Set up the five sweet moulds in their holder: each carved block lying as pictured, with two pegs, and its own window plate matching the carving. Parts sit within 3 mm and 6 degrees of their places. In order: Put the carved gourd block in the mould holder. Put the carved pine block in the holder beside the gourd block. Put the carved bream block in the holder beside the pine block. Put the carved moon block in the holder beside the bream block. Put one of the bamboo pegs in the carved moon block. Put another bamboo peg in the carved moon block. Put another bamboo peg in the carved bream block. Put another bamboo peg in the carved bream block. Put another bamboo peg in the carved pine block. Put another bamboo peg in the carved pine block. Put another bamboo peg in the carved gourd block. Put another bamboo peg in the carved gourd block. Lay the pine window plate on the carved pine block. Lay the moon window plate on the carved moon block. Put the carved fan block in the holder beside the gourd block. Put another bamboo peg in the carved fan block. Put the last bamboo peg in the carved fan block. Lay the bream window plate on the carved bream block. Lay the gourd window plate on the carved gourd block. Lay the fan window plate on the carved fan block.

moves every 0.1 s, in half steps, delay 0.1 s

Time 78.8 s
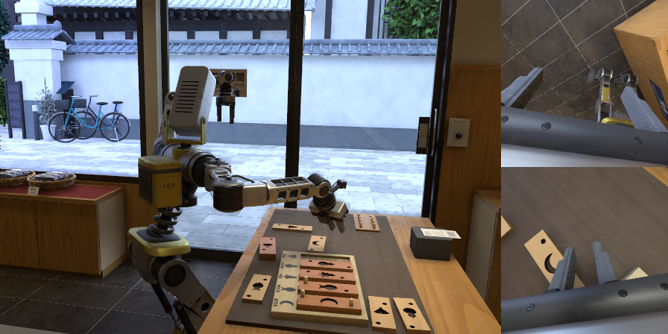C511 R574622604541578546575500433026e487579546 L470552796500600500554500416110e412528764

R554500616496506501500e612506548
R554500616496506501500
R556500618497506504500
R554498618497506504500
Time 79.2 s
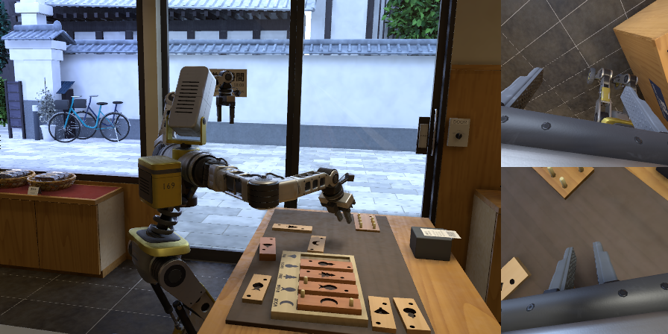C511 R584622626541580543572500431026e511580556 L470552796500600500555500416110e413528764

R554500618497506504500
R554498618498506502500e587502603
R554500618498506502500
R554498618496506501500
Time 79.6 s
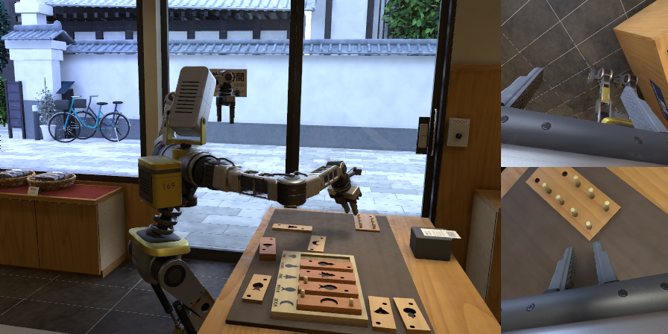C511 R596622651540583540569501428026e532582576 L470552796500600500555500416110e413528764

R554502618495506503500
R554504616497504504500
R544518594498504502500
R527540559
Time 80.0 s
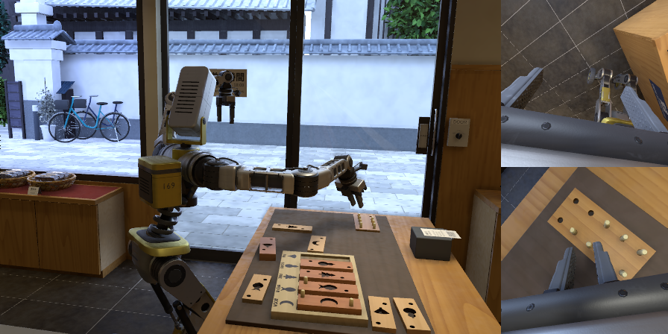C511 R610623680539585535566501425026e544582604 L470552796500600500555500416110e413528764

R516552527
R507548507500500500500
R502538498
R500530498
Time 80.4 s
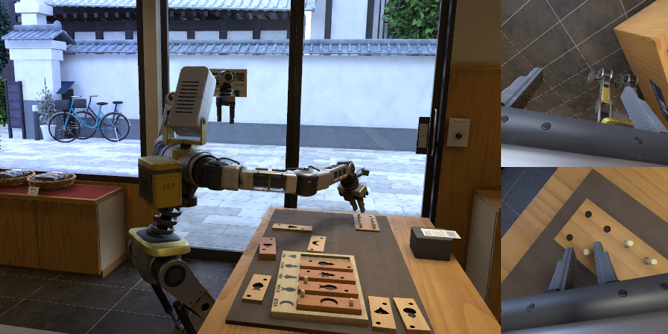C511 R613632689539585534565500424026e545586615 L470552796500600500554500416110e413528764

R500520498
hold
hold
hold
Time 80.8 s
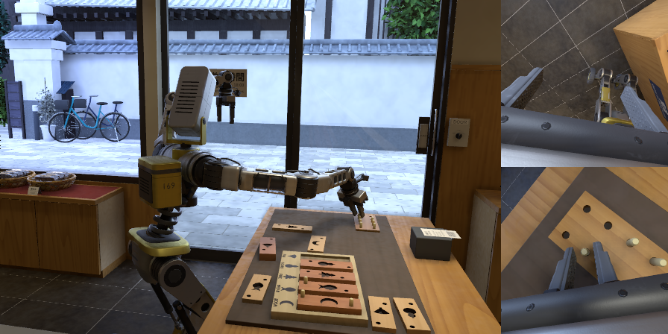C511 R613636688540585534565500424026e545588615 L470552796500600500555500416110e413528764

R500500500500500500474
hold
hold
hold
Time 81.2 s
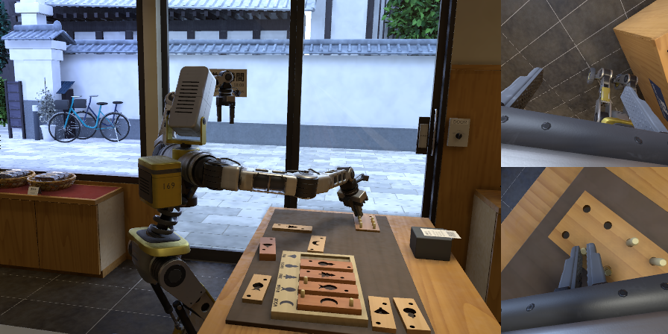C511 R613636688540585534565500424009e545588615 L470552796500600500555500416110e413528764

R500490500
R500470500
R499444492
R494422477500502500500
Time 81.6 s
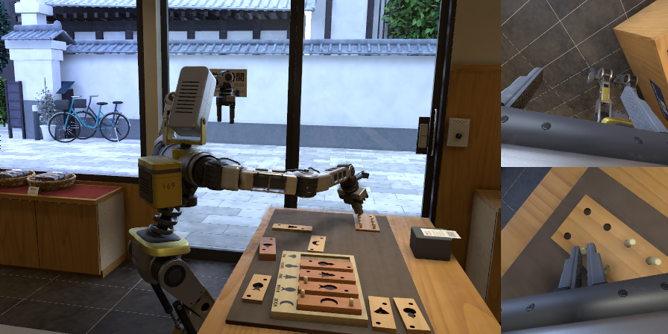C511 R613632688540585534565500424009e545587614 L470552796500600500555500416110e413528764

R485426445
R474454409500504500500
R468482385500504500500
R465496377500504502500
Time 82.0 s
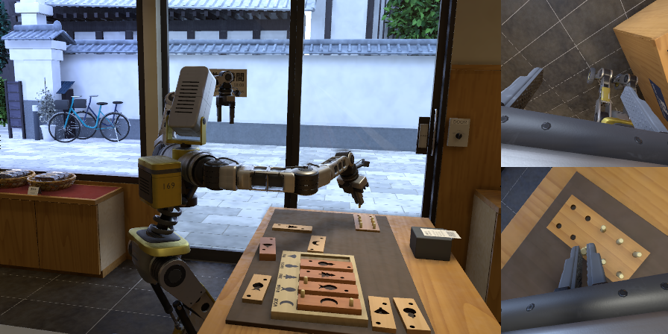C511 R609619674541585533563500422009e544581602 L470552796500600500555500416110e413528764

R463502377500506502500
R463502377500506502500
R464502375500506502500
R464502375500504502500
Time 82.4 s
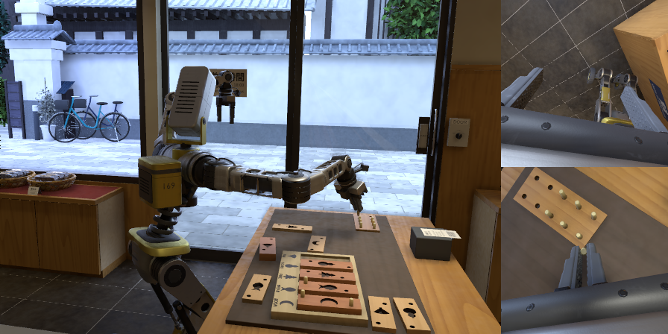C511 R601619647542585531560500420009e534582578 L470552796500600500555500416110e413528764

R463502377500504500500
R465500377500506500500
R465500377
R465500379500504502500
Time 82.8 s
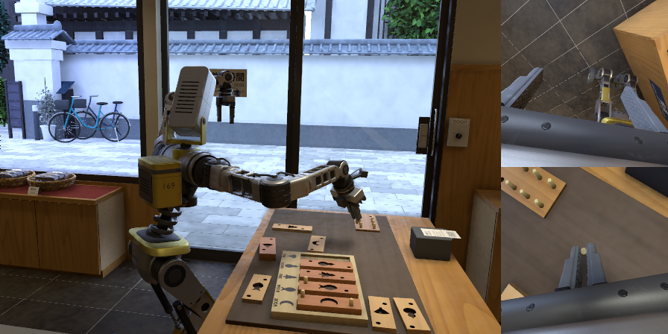C511 R593619621543585530557500418009e517580560 L470552796500600500555500416110e413528764

R465500377500506500500e417498452
R463502377500506500500e418506458
R463502377500506500500
R465500377500506502500
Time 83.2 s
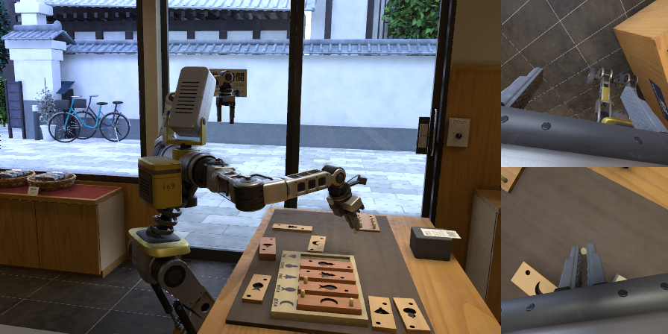C511 R586619594544585528554500416009e498580549 L470552796500600500554500416110e413528764

R465500377498506502500
R465500377e439508486
R465500377500504500500e447510491
R465500377500506500500e454512495
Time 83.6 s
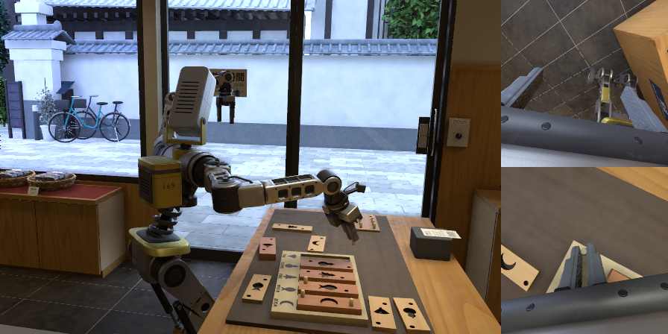C511 R578619568545585526551500414009e483580545 L469552796500600500555500416110e413528764

R465500379498506500500
R465500379498506500500
R465500377500506500500
R465500377500506500500
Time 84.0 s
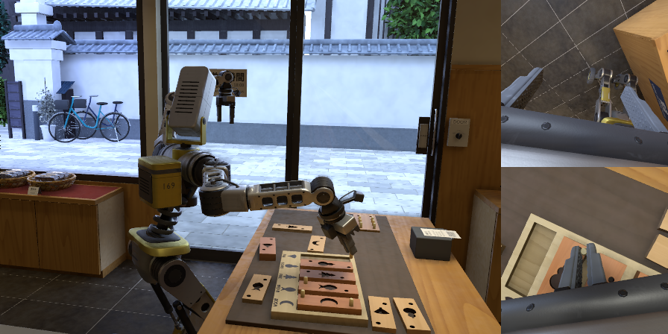C511 R570619541546585524547500412009e475582544 L470552796500600500555500416110e413528764

R467502381e510506502
R469504392498504502500e522504502
R475512415498504502500
R486522449
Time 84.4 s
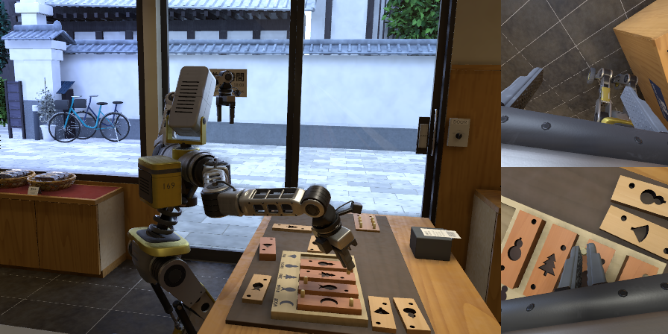C511 R562620517547585523544500410009e477583544 L470552796500600500554500416110e412528764

R496522477500502500500
hold
R500502500
hold
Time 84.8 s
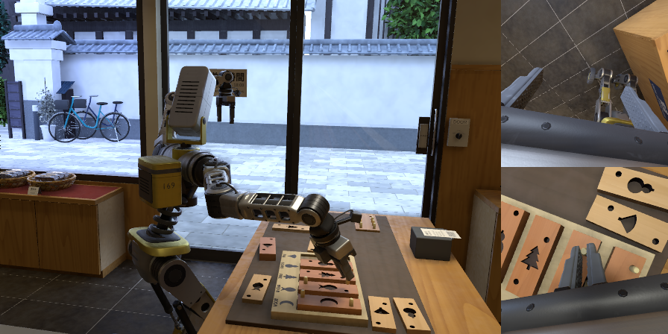C511 R561623512547585523543500410009e479583544 L470552796500600500555500416110e412528764

hold
R498510500
R496518499
R498522500
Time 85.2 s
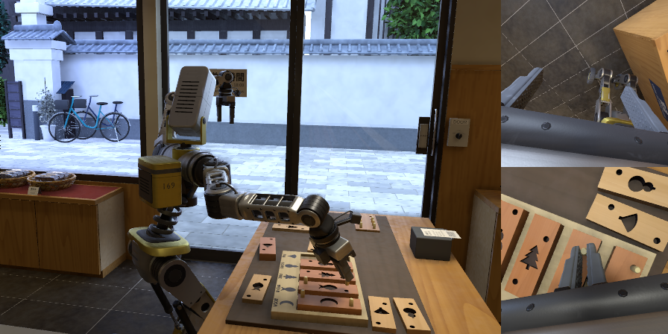C511 R561624512547585522543500410009e479584544 L470552796500600500555500416110e412528764

R500522500
R500524500
R500522500
R500514500
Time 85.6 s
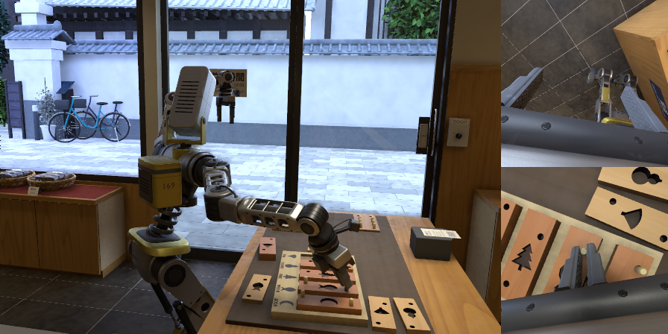C511 R561629512547585522543500410009e478585544 L470552796500600500555500416110e412528764

hold
hold
R500500500500500502511
hold
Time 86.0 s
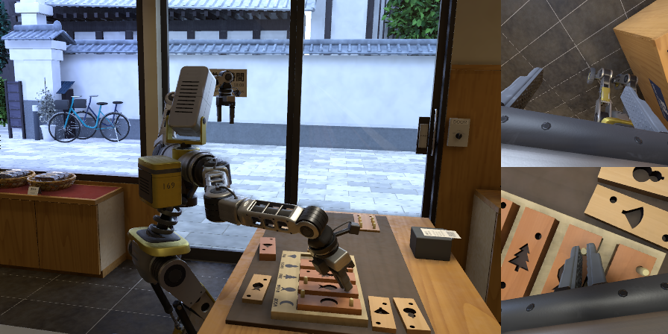C511 R561630512547585522543500410009e478586544 L470552796500600500555500416110e412528764

R500500500
hold
R500496500
R500478500
R505462509
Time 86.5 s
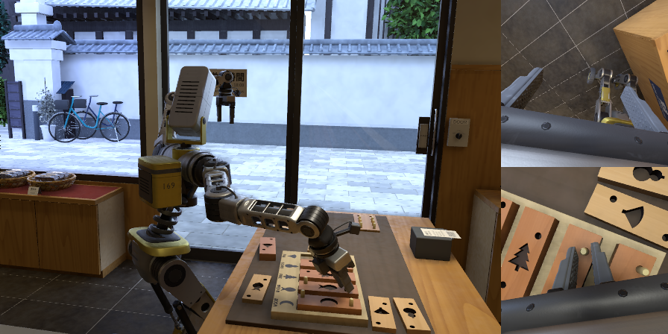C511 R561630512546586522543500410020e478586544 L470552796500600500555500416110e412528764

R519462546500498500500
R533470586500496500500e482496499
R543484612500494500500e488504500
R547494623500494498506
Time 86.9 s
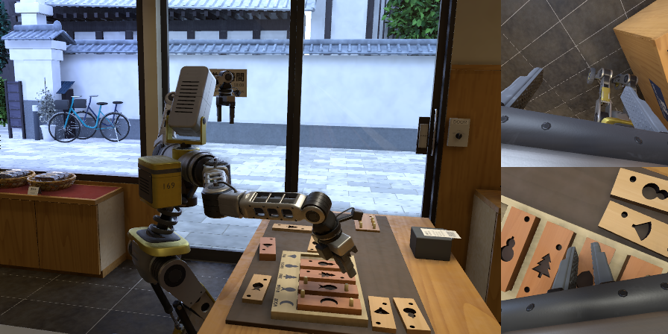C511 R564623521546586523544500410020e477583544 L470552796500600500555500416110e412528764

R549500625500494498500
R546500627500494500500
R546500627500494500500
R548500627502494500500e547496508
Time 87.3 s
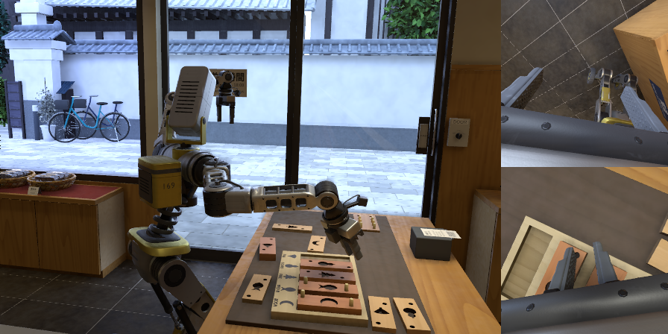C511 R575622548546586524548500412026e478582544 L470552796500600500555500416110e412528764

R549500625502494500500e557500511
R549500625500494500500e565498514
R547500625500494500500
R546500627500494500500
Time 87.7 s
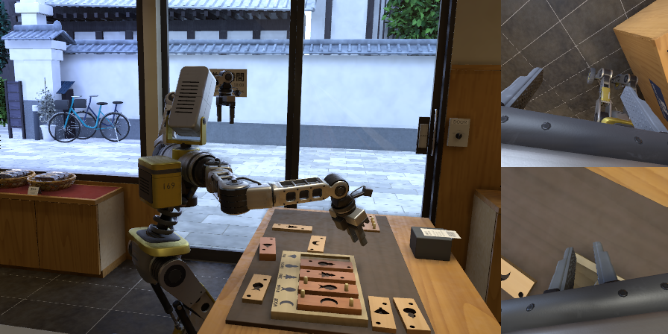C511 R585622575544586526551500414026e490581547 L470552796500600500555500416110e413528764

R546500627500494500500
R549500625502494498500
R549500625502494498500
R549498625500494500500
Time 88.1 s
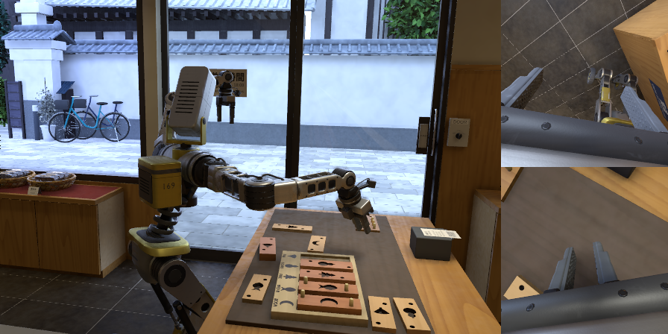C511 R596622603543586529555500417026e508580554 L470552796500600500555500416110e413528764

R547500625500494500500
R547500625500494498500
R547500625500494498500e575498585
R549498625500494500500e572494597
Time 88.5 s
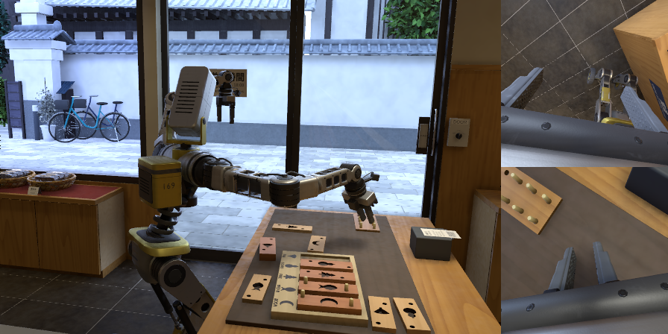C511 R606622630542586531559500419026e527581569 L470552796500600500555500416110e413528764

R549498625500494500500e566496606
R547500625500496498500e556500614
R547502623500496498500e547500623
R546508617500494498500e533500625
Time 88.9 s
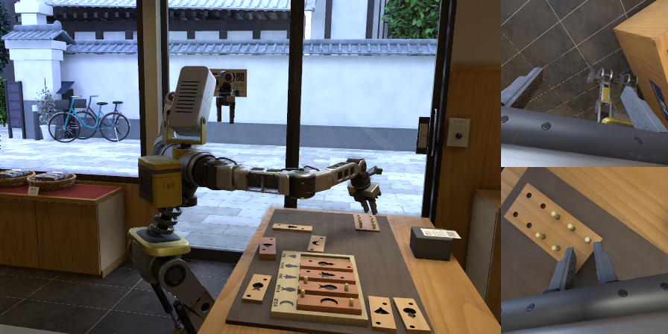C511 R617622657540586532562500422026e541581592 L470552796500600500555500416110e412528764

R533528584
R519548546
R510552516
R504544503
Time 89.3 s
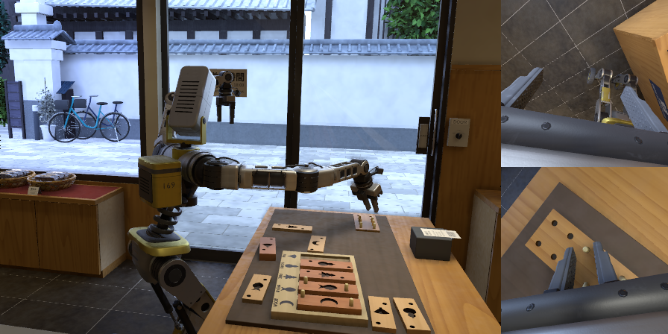C511 R624628676540586533564500423026e545583612 L470552796500600500555500416110e412528764

R500534498
R500524498
R500514498
hold
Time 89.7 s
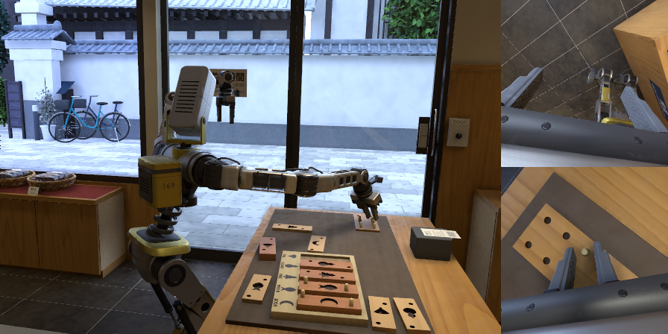C511 R624636676540585533564500423026e545586613 L470552796500600500555500416110e412528764

hold
hold
R500500500500498500474
hold
hold
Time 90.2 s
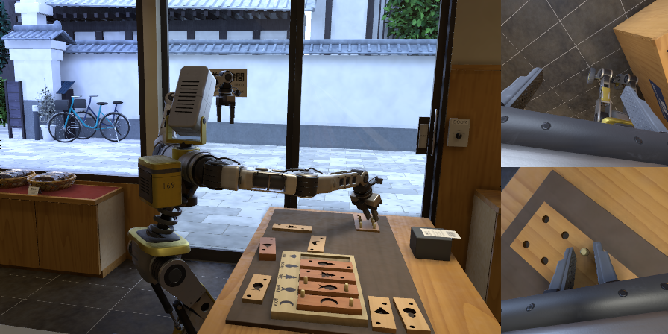C511 R624636676540585534565500424014e545586613 L470552796500600500555500416110e412528764

hold
R500488500
R500470500
R495444491
